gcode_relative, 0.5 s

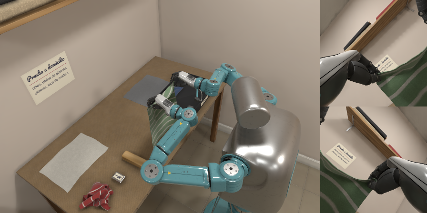R 537 -103 1223, 79 0 -62, 62 0 79, 0, tips 16 41 122, 22 53 124, 4 53 124. L 538 102 1223, 78 0 -62, -62 0 -78, 0, tips 15 -39 125, 24 -51 126, 4 -49 126. Base. Camera -4 781 2006, 43 -60 -68, -84 -54 -6

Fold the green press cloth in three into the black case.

T1 G91 G1 X-3.7 Y0.2 Z4.0
T2 G91 G1 X-2.5 Y0.4 Z4.5 A-0.2 B-0.2 C0.0 S0.0
